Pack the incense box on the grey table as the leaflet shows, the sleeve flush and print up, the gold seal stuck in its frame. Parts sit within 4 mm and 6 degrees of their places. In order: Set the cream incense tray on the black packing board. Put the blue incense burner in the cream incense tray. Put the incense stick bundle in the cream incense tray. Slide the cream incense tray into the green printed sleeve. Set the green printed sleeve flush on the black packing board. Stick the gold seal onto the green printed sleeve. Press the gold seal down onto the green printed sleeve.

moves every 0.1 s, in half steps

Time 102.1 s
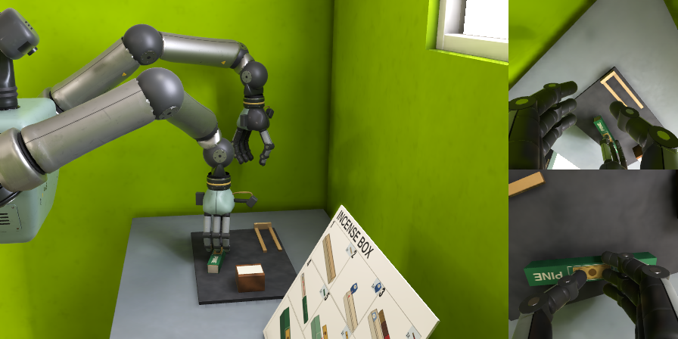C516 R480645588500600497492497400017t500483644i523519647m500518647r477518647e455542526 L501607647500600500581500441040t500530645i523472646m500472647r477472647e432525612

R497504497t500498500i500498500m500499500r500498500
R497504497m500499500
Rt500497501
R499502497t500497502
Rt500496502
hold
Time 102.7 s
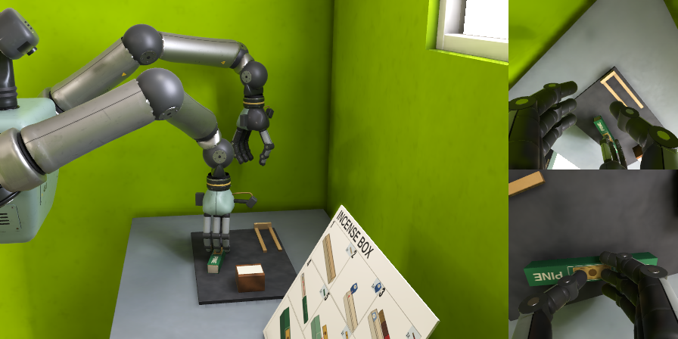C516 R480646588500600497492497400016t500483644i523517647m500517647r477517647e455542525 L501607647500600500581500441040t500530645i523472646m500472647r477472647e432525612

R499506497503500499500
R497506497504500499500t500495502
R498506495
Rt500494502
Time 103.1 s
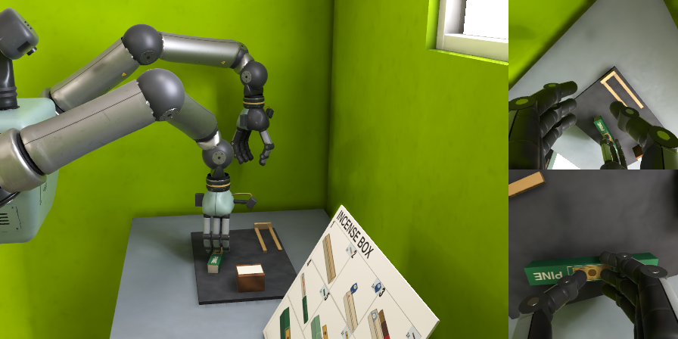C516 R480646588500600500492500400016t500483644i523517647m500516646r477517647e456542523 L501607647500600500581500441040t500530645i523472646m500472647r477472647e432525612

hold
Rt500494502m500501500
R498504499t500492502i500502500m500503500r500502500
R499492497t500488502i500505500m500507500r500505500
R498476499t500483502i500508500m500509500r500509500
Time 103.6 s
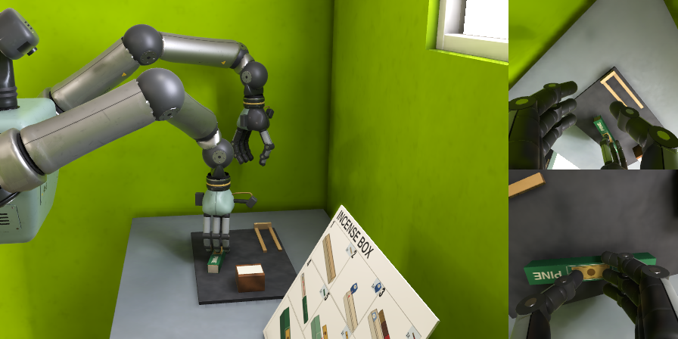C516 R480645588500600499492499400027t500476646i523520647m500520646r477520647e456542523 L501607647500600500581500441040t500530645i523472646m500472647r477472647e432525612

R492456499t500485500i500511500m500510500r500511500
R482444498t500491499i500512500m500511500r500512500
R468436500t500493499i500512500m500511500r500512500
R462434499t500492499i500512500m500512500r500512500
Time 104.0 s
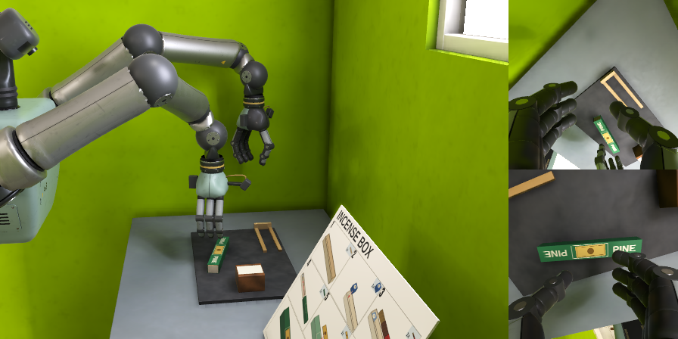C516 R475632588500600499492499400051t500464645i523533647m500533647r477533647e453535521 L501607647500600500581500441040t500530645i523472646m500472647r477472647e432525612

R458436500t500490500i500512500m500512500r500512500
R455444501t500489500i500512500m500512500r500512500
R460460501t500488500i500512500m500512500r500512500
R466476501t500487500i500512500m500512500r500512500
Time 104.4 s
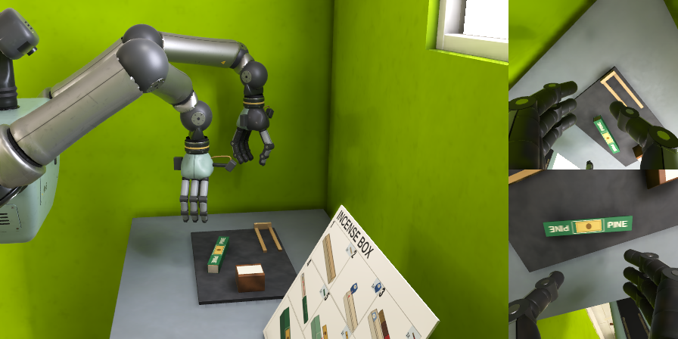C516 R467622589500600499492499400077t500452645i523547647m500547647r477547647e450528519 L501607647500600500581500441040t500530645i523472646m500472647r477472647e432525612

R479488499t500487500i500512500m500512500r500512500
Rt500487500i500512500m500512500r500512500
Rt500488500i500510500m500510500r500510500
R499500497t500491499
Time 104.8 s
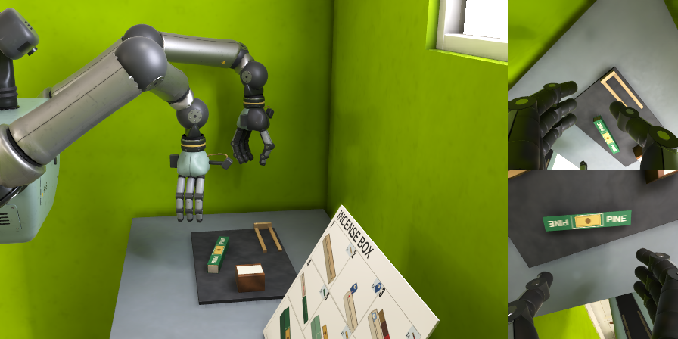C516 R465621589500600499492499400105t500438646i523561647m500561647r477561647e449527518 L501607647500600500581500441040t500530645i523472646m500472647r477472647e432525612

hold
Rt500498499
hold
hold
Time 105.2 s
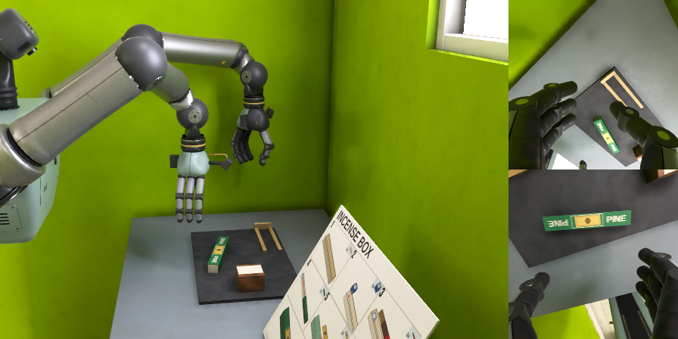C516 R465621589500600499492499400109t500436645i523562647m500562647r477562647e449527518 L501607647500600500581500441040t500530645i523472646m500472647r477472647e432525612

hold
hold
hold
hold
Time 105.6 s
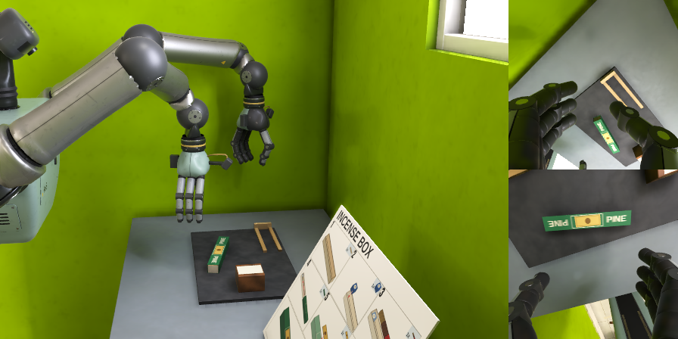C516 R465621589500600499492499400109t500436645i523562647m500562647r477562647e449527518 L501607647500600500581500441040t500530645i523472646m500472647r477472647e432525612

hold
hold
hold
hold
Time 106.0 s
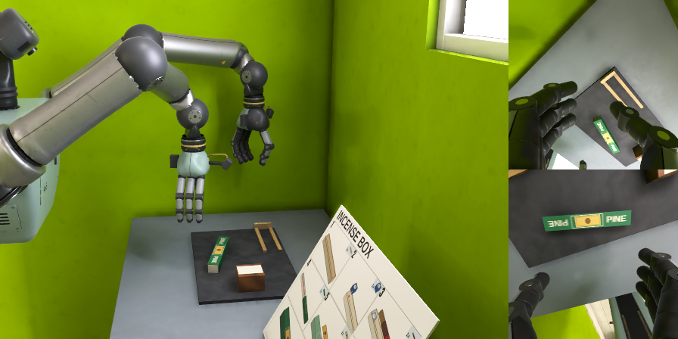C516 R465621589500600499492499400109t500436645i523562647m500562647r477562647e449527518 L501607647500600500581500441040t500530645i523472646m500472647r477472647e432525612

done
